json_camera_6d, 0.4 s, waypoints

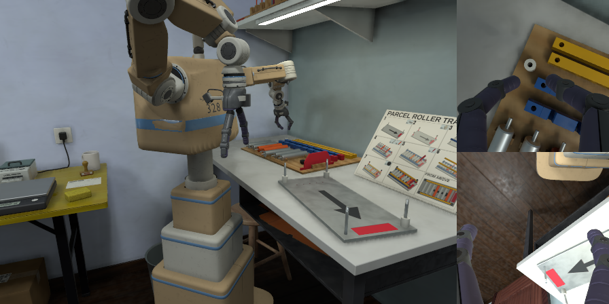R 20 -17 815, 3 97 25, 40 -24 88, 126, tips 0 -74 146, 0 74 147. L 342 -146 1863, 32 75 58, 79 13 -60, 29, tips 0 23 145, 0 -23 146. Base. Camera 428, -3 -97 -24
{"right": {"position": [0.020, -0.017, 0.815], "rotation": [-0.915, -0.072, 0.398, 0.403, -0.237, 0.884], "gripper": 0.126, "thumb": [0.000, -0.074, 0.146], "index": [0.000, 0.074, 0.147]}, "left": {"position": [0.342, -0.146, 1.863], "rotation": [0.523, -0.650, 0.551, 0.790, 0.127, -0.600], "gripper": 0.029, "thumb": [0.000, 0.023, 0.145], "index": [0.000, -0.023, 0.146]}, "base": [0.000, 0.000, 0.000]}

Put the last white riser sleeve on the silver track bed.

{"right": {"position": [0.020, -0.017, 0.815], "rotation": [-0.915, -0.071, 0.398, 0.403, -0.237, 0.884], "gripper": 0.126, "thumb": [0.000, -0.074, 0.146], "index": [0.000, 0.074, 0.147]}, "left": {"position": [0.339, -0.122, 1.872], "rotation": [0.519, -0.650, 0.555, 0.794, 0.126, -0.594], "gripper": 0.029, "thumb": [0.000, 0.023, 0.145], "index": [0.000, -0.022, 0.146]}, "base": [0.000, 0.000, 0.000]}
